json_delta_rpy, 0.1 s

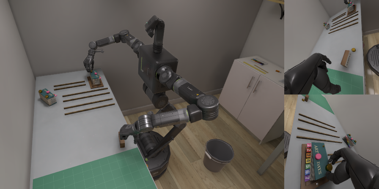R 374 -527 924, 0 0 -100, 65 76 0, 30, tips 14 24 124, 23 69 125, 7 69 126, -10 40 66, -21 39 60. L 327 377 967, 0 0 -100, -64 77 0, 52, tips 15 -1 124, 15 -93 125, 6 -44 74, -9 -40 66, -21 -39 60. Base. Camera 567 1019 1811, -34 -72 -61, -92 39 6

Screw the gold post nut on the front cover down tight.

{"right": {"rotation": {"roll": 0.0, "pitch": 0.0, "yaw": 11.9}}, "left": {"position": {"x": 0.1, "y": -0.4, "z": 0.1}, "grip": 0.55}}
